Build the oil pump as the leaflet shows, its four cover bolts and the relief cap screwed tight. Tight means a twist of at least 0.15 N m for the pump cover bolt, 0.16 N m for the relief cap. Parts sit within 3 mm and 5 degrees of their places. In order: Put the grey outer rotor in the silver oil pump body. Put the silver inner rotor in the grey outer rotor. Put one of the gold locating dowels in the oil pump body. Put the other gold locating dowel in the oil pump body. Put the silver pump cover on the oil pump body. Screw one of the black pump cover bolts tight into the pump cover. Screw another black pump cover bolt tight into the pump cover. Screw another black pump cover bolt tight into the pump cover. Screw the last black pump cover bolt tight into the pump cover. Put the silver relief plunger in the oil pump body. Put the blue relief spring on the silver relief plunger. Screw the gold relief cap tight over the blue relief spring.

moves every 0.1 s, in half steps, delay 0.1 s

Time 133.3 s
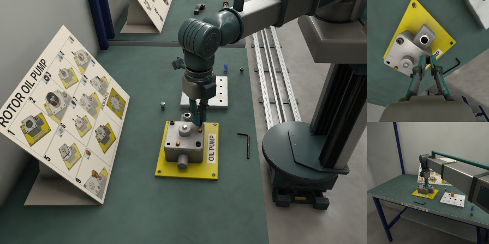C542 R508631396499600500591501541011e526577414

R507504500498648499500
R508504498500648500500
R507504497500648500500
R505504496500648500500
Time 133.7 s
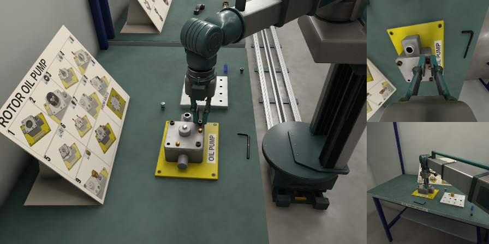C542 R509631396499600500592501460011e527577414

R505504496498642499500
R503502495498602499500
R502502497498558499510
R501502498500522500506
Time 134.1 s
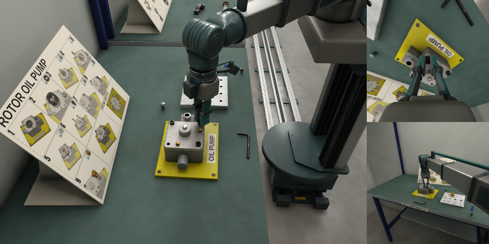C542 R510631396499600500550500414011e528577413

R500502500500506500500
hold
R499500502500492500500
R497500501500454500500
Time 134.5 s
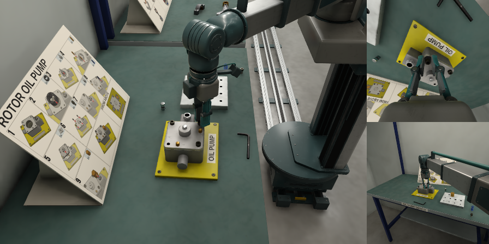C542 R510632396499600500549500413017e528577413

R496498502500408500500
R495498504500374500500
R494498506500358500500
R493500503500354500500
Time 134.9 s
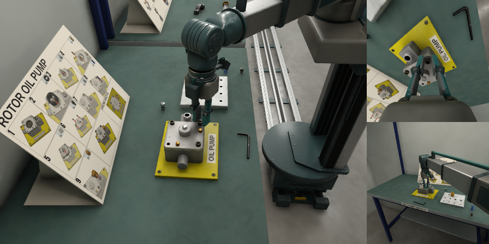C542 R509632396499600500589500455017e527577414

R493500500502352501500
R494500498502352501500
R494500498502354501500
R495500497500354500500
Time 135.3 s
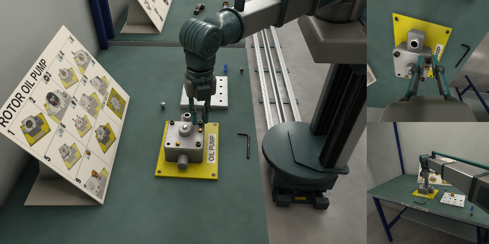C542 R508631396499600500593501536017e526577414

R493500496500362500500
R495500497500398500500
R497500498502444501483
hold
